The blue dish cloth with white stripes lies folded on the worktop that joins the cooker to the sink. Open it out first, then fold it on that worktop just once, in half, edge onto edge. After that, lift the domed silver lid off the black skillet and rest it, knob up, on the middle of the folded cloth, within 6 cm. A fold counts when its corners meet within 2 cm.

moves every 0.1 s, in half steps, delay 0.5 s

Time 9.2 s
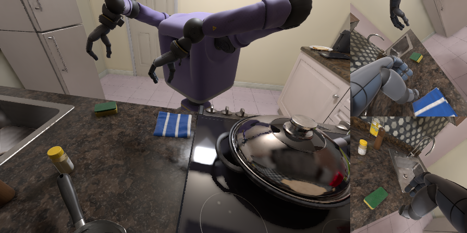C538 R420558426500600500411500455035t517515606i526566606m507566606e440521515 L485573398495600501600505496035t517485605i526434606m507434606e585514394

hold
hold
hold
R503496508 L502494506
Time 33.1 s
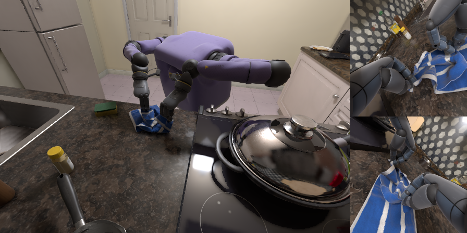C538 R467604399501599490507490401000t517535606i526543607m507543607e438569497 L492604379496600496567505574000t516462605i526460606m507460606e585559385

hold
hold
Lt505472484
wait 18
Li500519486
hold
hold
hold
hold
hold
hold
hold
hold
hold
hold
hold
hold
hold
hold
hold
hold
hold
R501478509 L508476497500516503500
R502458516496498501500 L516458491498530504500
R504440522493498500500e485464520 L520448490498534504500
R501432526492498499500e484452526 L519448492498534504500
R501428526492498499500 L517446493498536504500
R504426526493496500500e492454523 L518446494498536504500
R509424526494496499500e497450524 L518444494496536505500
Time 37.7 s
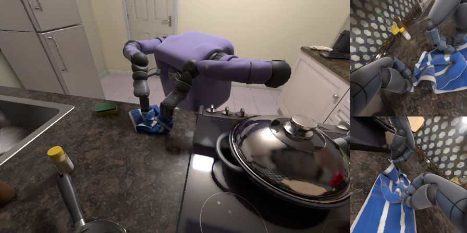C538 R467603399501599490507490401000t517535606i526543607m507543607e438568497 L492602379496600496571506570000t516460604i526462606m507462606e587560386

R509424526494498499500e500452520 L518440494496536505500
R511424526493498500500e503452525 L519436496498536504500
R510426525492496499500e505454521 L519436499498534504500
R514424522493496497500 L519430499499536506500
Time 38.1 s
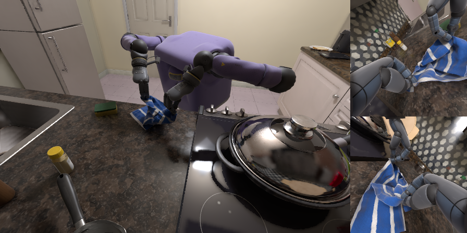C538 R467589403502599484508484402000t517535606i526543607m507543607e434559502 L496591376491600496586510550000t516460604i526462605m507462605e594566388

R516424523494496499500e510464515 L520426500500536507500
R515424521494496499500e514460517 L520426500500536507500
R515424521494496499500 L520420503500536507500
R516428523494496499500 L519418506500534507500
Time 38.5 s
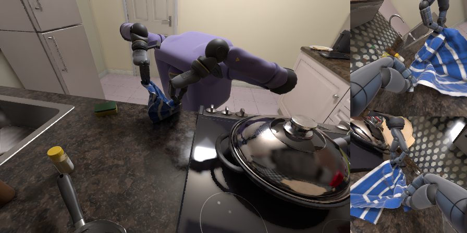C538 R469573408502598479510479403000t517535606i526543607m507543607e434547508 L500579375487599497596513526000t516460604i526462605m507462605e596567389

R516428523 L519414506500534507500
R515432521496498501500e520470510 L519416506500534507500
R516438518496498501500e522468514 L519420506500534507500
R510452515497498500500e517478510 L516434506499528506500
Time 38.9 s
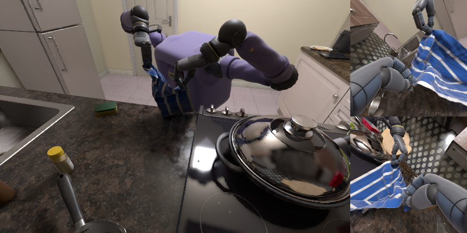C538 R472557412504597475513474404000t517535606i526543607m507543607e436538513 L504564374482598501598518500000t517460604i526462605m507462606e595563389

R507466513497498500500 L511450505500520503500
R503480508 L505472504
L502488503500502500500
hold
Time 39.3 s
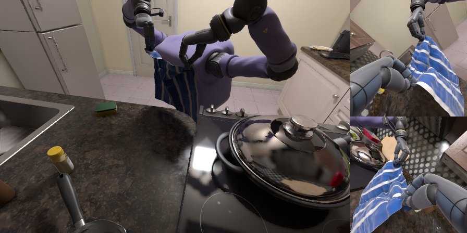C538 R476542416505596472515471405000t517535606i526543607m507543607e439531515 L508546374477597507594524476000t517459604i526462605m507462606e591553389

R502498503
hold
hold
hold
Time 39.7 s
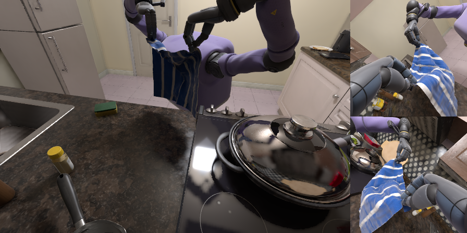C538 R477535418505595470516469406000t517535606i526543607m507543607e442527517 L510536375476597510589526462000t517459604i526462606m507462606e586546390

hold
R492526499500502500500 L492526499
R484554492500506500500 L481554491
R474574484500510500500 L472574481
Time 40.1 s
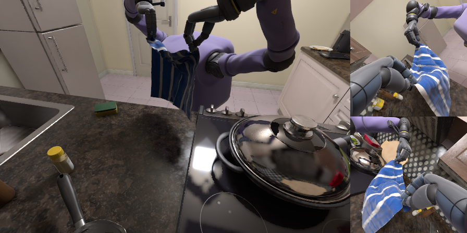C538 R477535418505595470516469406000t517535606i526543607m507543607e442527517 L510536375476597510589526462000t517459604i526462606m507462606e586546390

R466576480500510500500 L465576478
R457572474497510500500 L456570473498498501500
R448566468497510500500 L447562467497494500500
R443558465496510501500 L440556462497492500500e461504486
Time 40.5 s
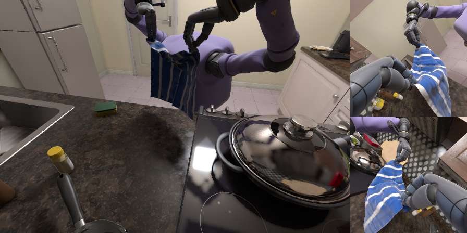C538 R477537418505595470516469406000t517535606i526543607m507543607e441528517 L510538374476597510589526462000t517459604i526462606m507462606e586547390

R440556462496510501500 L439554460496492501500
R442558460496510501500 L439556460496492501500
R442560463496510501500 L439558463497492500500
R443560465496510501500e491558470 L442560463497492500500
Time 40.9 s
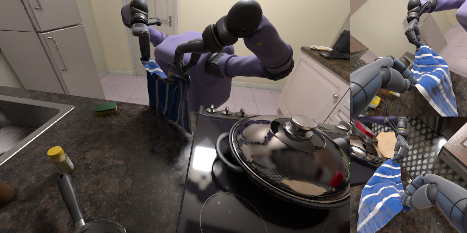C538 R469553412503595469509469405000t517535606i526543607m507543607e436534516 L502554368476597510589526462000t517459604i526462606m507462606e586553387

R444560464496510501500 L442558463496492501500
R446560465496510501500e497572468 L442558463494490499500
R446560465493512500500e501570470 L442558463494490499500
R444564466491512501500e509556471 L443560465493488500500
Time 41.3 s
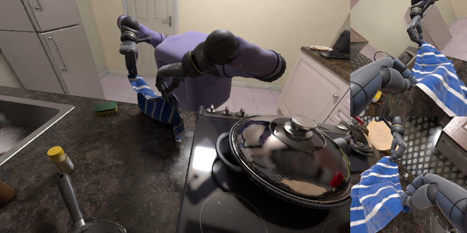C538 R457567403501594466502466406000t517535606i526543607m507543607e434542512 L489568359476597506591524466000t517459604i526462606m507462606e577553384

R446564465491512501500e517554468 L443564465492486499500
R447564467490512503500 L444564466490486500500
R448566468487514502500 L444564466490486500500
R453564472484514504500e526568471 L451562469490488497500
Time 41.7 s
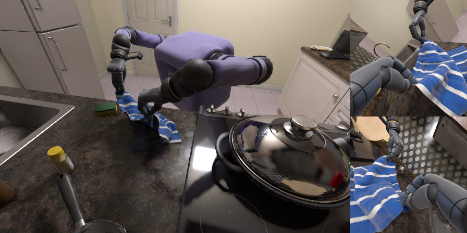C538 R444580394498593464495464407000t517535606i526543607m507543607e432555506 L476581349477597502593523471000t517459604i526462605m507462606e566554382

R461564476480512507500e527570476 L457560474490490497500
R468554483482510506500 L464550481492494499500
R479538491486508505500 L476538487493496497500
R492518499 L489518495
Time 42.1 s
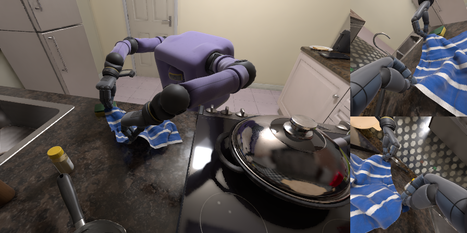C538 R432594385494591458487458410000t517535606i526543607m507543607e435566500 L464596341478597494596520479000t517459604i526462605m507462606e553558381

R501504504497502502500 L498502501497498500500
hold
L502496506
hold
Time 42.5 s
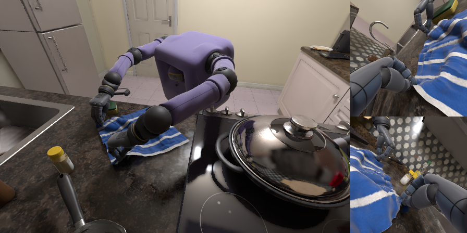C538 R422608378488584448481446418000t517535606i526543607m507543607e440579495 L454609334481597487597517484000t517459604i526462605m507462606e540565382

hold
hold
hold
L503494505
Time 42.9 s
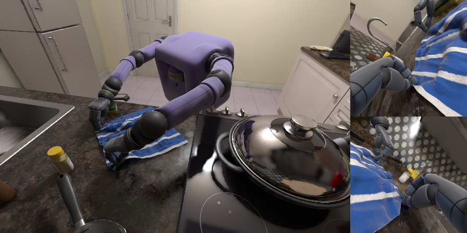C538 R421611377485582445480443420000t517535606i526543607m507543607e443582494 L453612332482597485598516485000t517459604i526462605m507462606e537567382

hold
L503496505
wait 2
R503496510t504532482i500479486m500487493 L510496490499496506500t504475485i500517487m500509494
R502496513t502520490i500489492m500497497 L518496477499492508500t502488493i500506494m500499498
R503498515t500497498i500510499m500511500 L521496475496490508500t501510500i500486500m500485501
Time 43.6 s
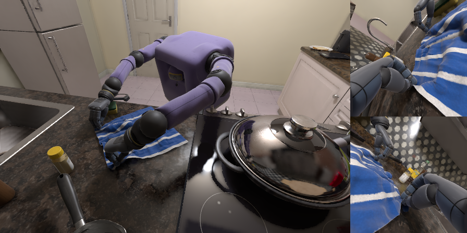C538 R421611377485582445480443420000t517535606i526543607m507543607e443582493 L453612332482597485598516485000t517459604i526462605m507462606e537567382

R500498517t500483500i500522500m500519500 L518496480495490506500t500525503i500475502m500477502
R500494520t500477500i500521500m500518500 L514494485497490502500t500531503i500476502m500479502
R500488524i500516499m500515499 L515492490500490500500t501536504i500475503
R505474531t500491499i500507499m500507499 L521476495503488498500i500481500m500487501
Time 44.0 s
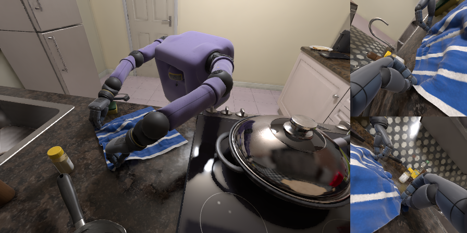C538 R420611377485582445480443420000t517535606i526543607m507543607e442582494 L454612330480597484598518487000t517459604i526462605m507462605e538567382

R511458536502500499500t500497500 L529460499505486497500t500506500i500493500
R522452534509506496500e477472519 L538446515509482496500t500497500i500498500
R533458528520514490500e498464501 L549444534513478493500t500495500
R545460525526520489500t500501500 L556448551514476492500t500496500
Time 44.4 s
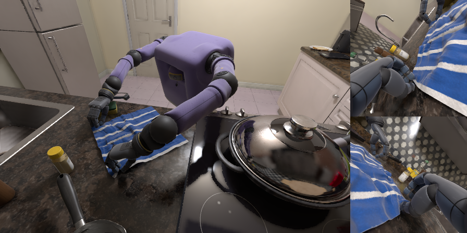C538 R420610379485582445480443420027t517519606i526562607m507562607e438582496 L457612325478596480598521494018t516476605i526443606m507443606e542567381

R553462526529520489500i500499500 L561456565513474491500
R567470531529522486500m500499500 L562474573511472492500
R580480536527524486500 L563488578510472493500e570444529
R592488540524524485500 L563496581510472493500e563446533
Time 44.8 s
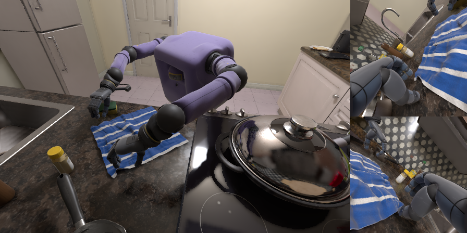C538 R423603386485585450476447418037t517514606i526566606m507566606e431578503 L464604326483597483598519507039t517488605i526434606m507434606e548561381

R596496542522522486500 L563498581508472494500e556452536
R594502541521524488500 L563504578510472493500e548454539
R590506539521524488500 L562508573510472493500
R585510540518520487500 L558512564508476494500
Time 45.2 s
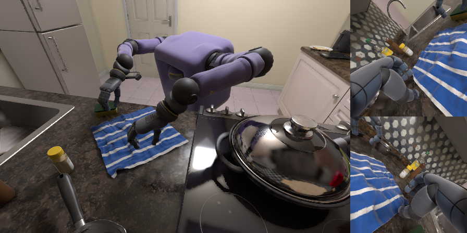C538 R435597392487595471459469414036t517515605i526566606m507566606e434567500 L477597340490599490595512527036t517486605i526434606m507434606e566549384

R577518538513514491500 L552520556507480495500
R562520532510512493500 L542520541504484495500
R542516524508508494500 L531516529502490496500
R522508514504504495500 L516508518503494498500
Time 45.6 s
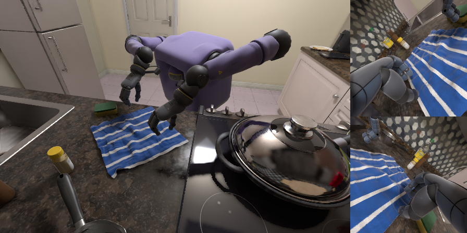C538 R458597402494599491440489421036t517515605i526566606m507566606e443560495 L492598359496600496587505549036t517485605i526434606m507434606e583535396

L506500508
R500498503
hold
hold
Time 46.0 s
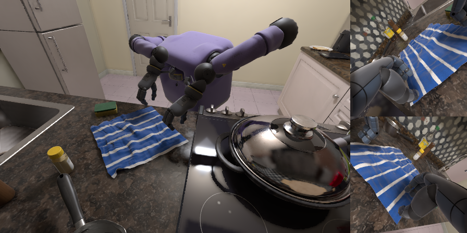C538 R471601409499600499433499426036t517515605i526566606m507566606e447560493 L501602367499600499581502558036t517485605i526434606m507434606e587530401

hold
L500498503
L497498502
hold
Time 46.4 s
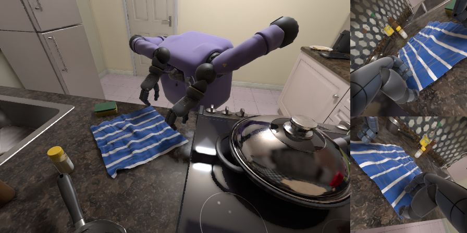C538 R472602410500600500432500427036t517515605i526566606m507566606e447561493 L502603369500600500580500560036t517485605i526434606m507434606e588530402

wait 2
R503524500 L500524500500498500500
R502550499 L499548496500496500500
R502554499 L499554496
R501540502500500500500 L499540498
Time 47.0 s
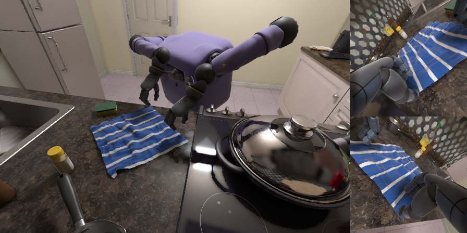C538 R472602410500600500432500427036t517515605i526566606m507566606e447561493 L501603369500600500580500559036t517485605i526434606m507434606e587530402

R503524505 L500524503e483508487
R501510504 L501510504
hold
hold
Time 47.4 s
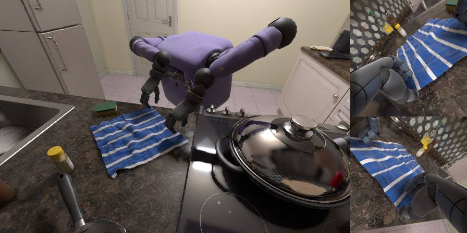C538 R472608409500600500432500427035t517515605i526566606m507566606e447563492 L501609368500600500580500561036t517485605i526434606m507434606e585531400

Ri500501501
Rm500501501
Rt500505500i500496501m500496501 Lt500496500i500505500m500505500
R498500501 L497500500
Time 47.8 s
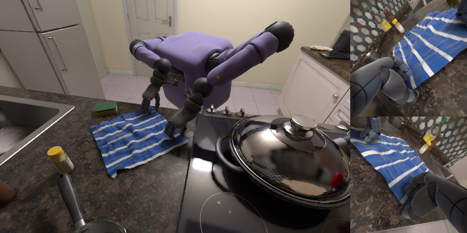C538 R472614409500600500432500427035t517515605i526566606m507566606e447566492 L501615368500600500579500561036t517485605i526434606m507434606e583532398

R496502498i500495500m500495500 L494500499t500496500
R495502496500500500500t500504500i500494500m500494500 L493500497t500496500i500504500m500504500
R495502496t500504500i500495500m500495500 L493500497t500496500i500504500m500504500
R495502496i500495500m500495500 L493500497t500496500i500504500m500504500
R495502496t500504500i500495500m500495500 L495500496t500495500i500504501m500504501
R495502496t500504500i500495500m500495500 L494500495t500495500i500504501m500504501
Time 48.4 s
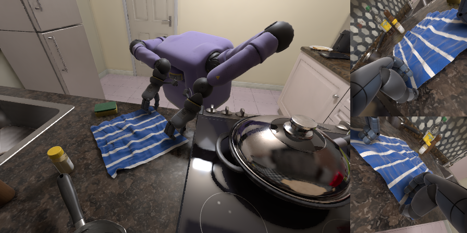C538 R472614409500600500432500427028t517518605i526562607m507562607e447567492 L501615367500600500579500561029t517483605i526438606m507438606e583533397

R495502496t500504500i500496500m500496500 L492500496t500494500i500504501m500504501
R495500496t500505500i500496500m500496500 L492502496t500495500i500504500m500504500
R492500496t500505500i500496501m500496501 L492502496t500494500i500505500m500505500
R492502496t500506500i500496501m500496501 L494502495t500493499i500505500m500505500
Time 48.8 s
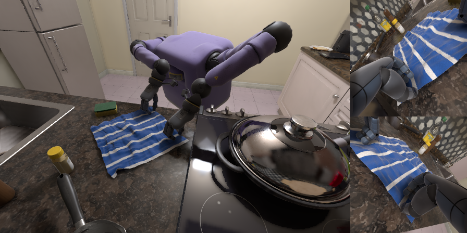C538 R471614407500600500432500427018t517522606i526555606m507555606e447567491 L499615366500600500579500561022t517481606i526443606m507443606e581533397

R492502496t500506500i500496501m500496501 L494502495t500491499i500505500m500505500
R496502498t499506499i500495500m500495500 Lt500491499i500505500m500505500
Rt499507499i500495500m500495500 Li500504500m500504500
Rt500507499 Lt500493499i500504500m500504500
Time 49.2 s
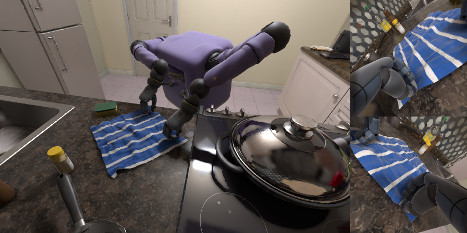C538 R470614406500600500432500427008t517526606i526549606m507549606e448567491 L498615365500600500579500561012t517478606i526450606m507450606e579533396

R501500504t500508498i500496498m500498499 L501500502t500492499i500504500m500504500
R503486505t502522492i500487493m500493496 L502486503i500503500m500503500
R503470505498500501500t504533484i500480487m500488493 L503468505t501491497i500504498m500502499
R507450507497500502500t504535481i500478485m500487493 L509448509t502480492i500512493m500507496
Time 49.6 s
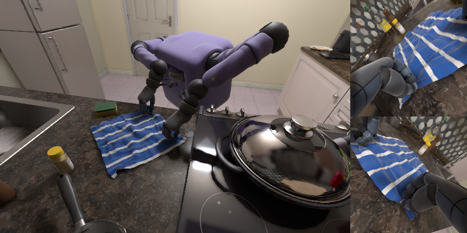C538 R468614405500600500432500427000t517530606i526543607m507543607e449568491 L496615364500600500580500561001t517472606i526456606m507456606e578533395

R511438512 L512438513t504470485i500519487m500511494
R516436516498500504500 L514436517t504468482i500521485m500512493e525484521
R518438514 L517438517t504470483i500520486
R519438516497500502500m500487493 L518438519t501489496i500505496m500500498
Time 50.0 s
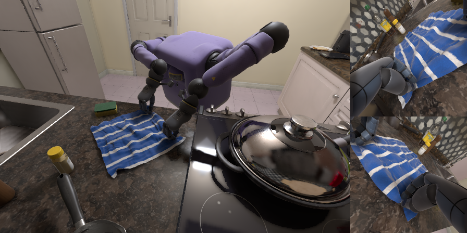C538 R468612405500600500432500427000t517531606i526543607m507543607e449567491 L496614364500600501579500561000t517468606i526459607m507459607e578533396

R519442516i500478485 L518442519t501491497i500504497m500500499
R515450514498500501500e509466506 L514450517
R511462512e513470505 L511462512t502486494i500508495m500504498
R506478508 L506478508t501490495i500506496m500502498
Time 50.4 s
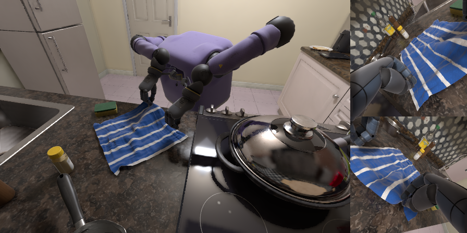C538 R471600407498600498432497427000t517533606i526542607m507542607e449560492 L499601366500600500579500561000t517463604i526461606m507461606e584529400

Lt501495497i500502498m500500499
Lt500500499i500500499m500498500
Li500499500
hold
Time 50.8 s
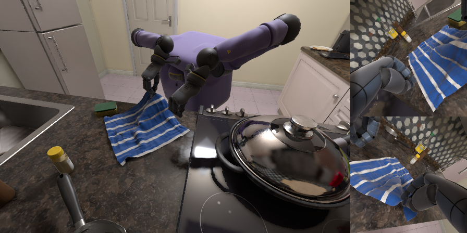C538 R475589409497600497432495427000t517533606i526542607m507542607e451553493 L502590369500600500579500561000t517463605i526458606m507458606e591528405

L502502506t500501500i500499500m500498501
L503512515t499509501i500491501m500490501
L504522522t499518501i500482501m500481501
L501528526498498501500t500520501i500479501m500479501e486484508
L503532528498496501500e486486505
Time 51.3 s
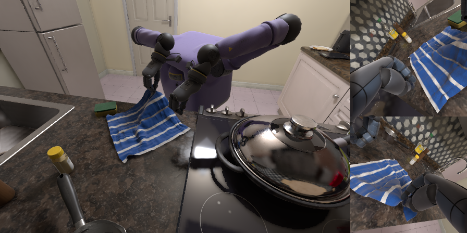C538 R475587409497600497432496427000t517533606i526542607m507542607e452551494 L503589370500600500579500561000t517464604i526456606m507456606e592528406

L503534532e494504492
L504536529500498500500i500498499m500498499e496514484
L503536525500496500500t500501500i500500499m500500499e490510485
L501536522498496501500
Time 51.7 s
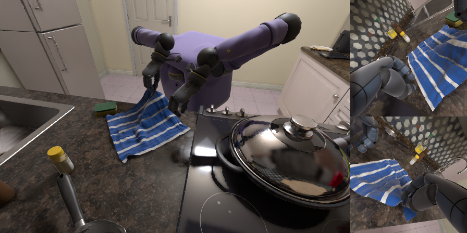C538 R475588409497600497432496427000t517533606i526542607m507542607e452551494 L503592373499600500579501561016t516475605i526444607m507444607e592528406

L500534517
L501532512
L502530506
L502526503
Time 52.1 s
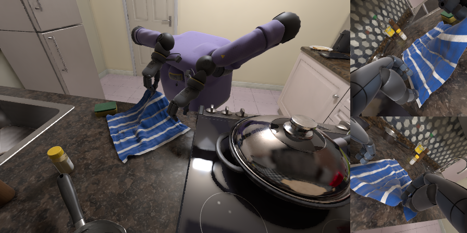C538 R475588409497600497432496427000t517533606i526542607m507542607e452551494 L503601378499600500578501563037t516486605i526433607m507433607e591527406

L502520503
L500516503
L500514503
L501512502
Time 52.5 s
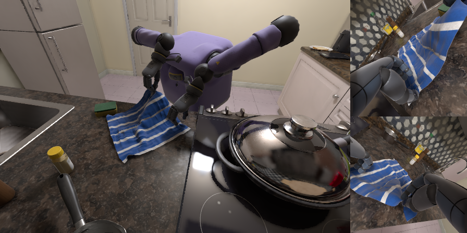C538 R475588410497600497432496427000t517533606i526542607m507542607e452551494 L503609381499600499577501564037t516486605i526434606m507434606e589529403

L501506502
L502502503
hold
Lt501499500
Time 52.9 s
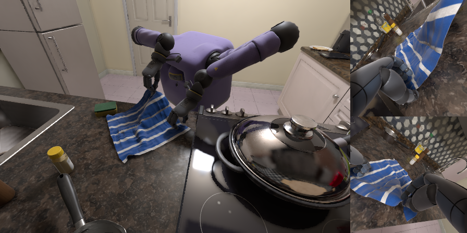C538 R475588410497600497432496427000t517533606i526542607m507542607e452551494 L503614381499600500577501564037t516486605i526434606m507434606e588533400

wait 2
L497502500t501495500i500505500m500505500
L493502497
L493502497i500505500m500505500
L494502495500500497500i500505500m500505500
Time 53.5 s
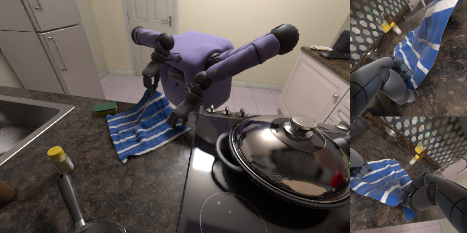C538 R475588410497600497432496427000t517533606i526542607m507542607e452551494 L503615381499600500577501564037t516486605i526434606m507434606e588535398

L494502495t500495500i500505500m500505500
L495502496500500500500t500495500i500504500m500504500
L495500496t500496500i500504501m500504501
L494502495t500494500i500504501m500504501
L492502496t500494500i500504501m500504501
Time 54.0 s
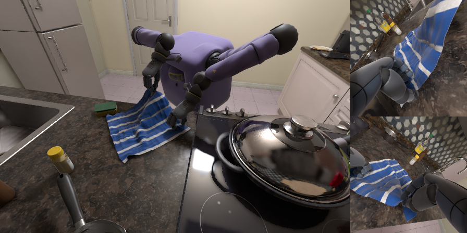C538 R475587410497600497432496427000t517533606i526542607m507542607e452551494 L502615381499600500577501563031t516485606i526439606m507439606e587534398

L495502496t500494500i500504500m500504500
L494502495t500493500i500505500m500505500
L495502496t500493499i500505500m500505500
L496502498t500491499i500504500m500504500
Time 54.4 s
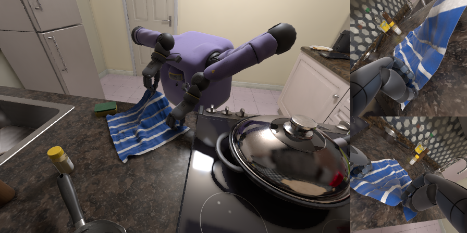C538 R475588410497600497432496427000t517533606i526542607m507542607e452551494 L501615379500600500577500563022t517482606i526445606m507445606e585534397

Lt500491499i500505500m500505500
Li500504500m500504500
Lt500493499i500504500m500504500
Lt500493499i500503500m500503500
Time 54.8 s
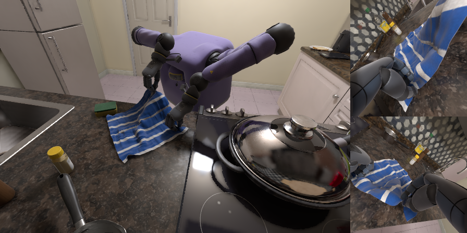C538 R475588410497600497432495427000t517533606i526542607m507542607e452551494 L499615378500600500577500563012t517479606i526451606m507451606e583534397

L501500502
L504490502t500494500
L506478501t501491498i500505498m500503499
L503460498498502501500t502484495i500510495m500506497e502476520
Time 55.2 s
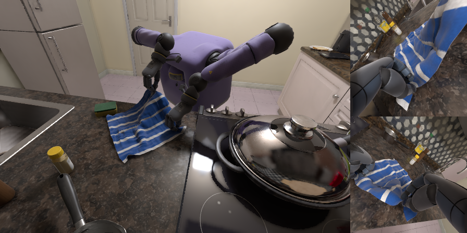C538 R475588410497600497432496427000t517533606i526542607m507542607e452551494 L498615378500600500577500563000t516473606i526457606m507457606e583534397

L504450495t502479492i500514493m500509496e505470524
L505444489498502501500m500508496e509476523
L505446487e513486518
R501498502 L503466490498502501500t502479492e507494510
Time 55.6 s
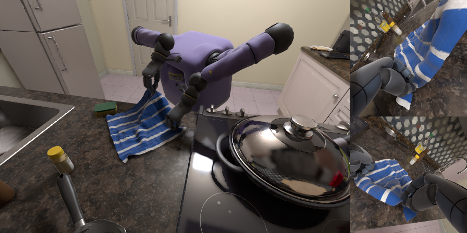C538 R475588409497600497432496427000t517533606i526542607m507542607e452551494 L499615377500600500577500564000t516471606i526458607m507458607e583533397

hold
L500496503
L501496504
hold
